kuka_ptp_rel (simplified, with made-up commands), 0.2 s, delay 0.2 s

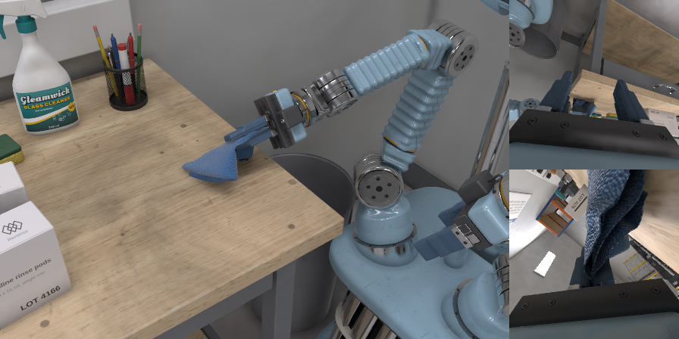R joints 42 -35 47 122 -32 -2 -19, 489 -175 981, 100 0 -9, -8 57 -82, 8. L joints -40 -2 -24 70 11 100 -58, 389 176 989, 14 -56 -82, 97 25 0, 64. Torso joints 239. Camera 912 467 1529, -46 -64 -62, -81 58 1

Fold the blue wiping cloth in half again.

R: PTP_REL {A1 2.61, A2 -3.79, A3 4.75, A4 1.44, A5 1.00, A6 -0.11, A7 0.47}
R: GRIP(4.2)
